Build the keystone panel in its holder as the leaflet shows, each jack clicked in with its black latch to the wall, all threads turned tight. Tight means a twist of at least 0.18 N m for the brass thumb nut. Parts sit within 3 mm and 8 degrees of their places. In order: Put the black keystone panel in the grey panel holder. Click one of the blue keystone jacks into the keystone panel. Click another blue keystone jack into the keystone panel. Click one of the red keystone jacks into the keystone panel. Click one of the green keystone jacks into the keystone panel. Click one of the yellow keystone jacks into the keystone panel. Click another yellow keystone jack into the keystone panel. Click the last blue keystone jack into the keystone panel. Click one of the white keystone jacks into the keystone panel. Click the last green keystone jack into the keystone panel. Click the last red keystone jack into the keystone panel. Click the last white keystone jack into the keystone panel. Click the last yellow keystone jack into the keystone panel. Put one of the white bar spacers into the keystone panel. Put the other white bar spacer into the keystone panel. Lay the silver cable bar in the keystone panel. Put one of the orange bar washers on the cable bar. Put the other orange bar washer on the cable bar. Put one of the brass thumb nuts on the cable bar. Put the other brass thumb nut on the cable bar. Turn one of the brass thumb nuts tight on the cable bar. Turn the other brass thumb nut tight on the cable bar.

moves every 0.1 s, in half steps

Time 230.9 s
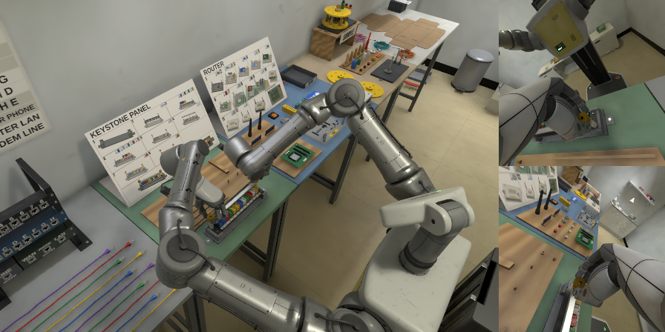C545 R518728460499600500573500569017t516534634i525567635m507567634r489547560e577637454 L481728414500600500406500534017t516467634i525435634m506433635r489454560e473670342

Rt499508498i499495499m500498500 L503498497499498501500t500491498i499502500m500504499
R501498499499498499500t500499500i500499500m500499500 Lt500501500i500501500m500501500
R501498499499496499500i500501500m500501500 L503498497499496501500i500499500m500499500
R501498499500494500500 L501498499499496501500
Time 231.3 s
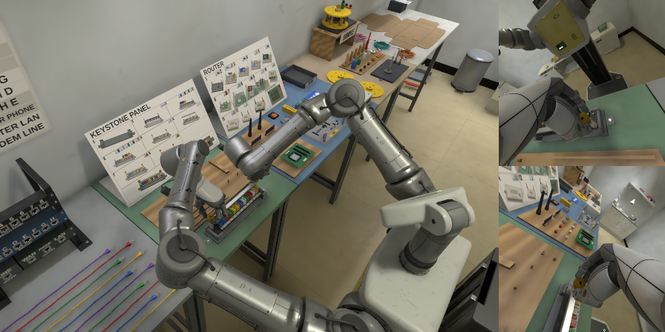C545 R518728460500600500572500570020t515532634i525569636m507568635r489547560e577637454 L481728414500600500405500532020t515470634i525434634m506432635r489454560e473670341

R500498497500486500500t500500499i500501500m500501500 L501498499500486500500t500500499i500498500m500499500
R502498496500474500500t500499500i500501500m500501500 L503498497500472500500i500498500m500499500
R503498497500448500500t500497500i500503500m500503500 L502498496500448500500t500502500i500497500m500497500e488492460
R501498499500416500500i500503499m500503499e542486527 L502498496501418501500i500498500m500497499
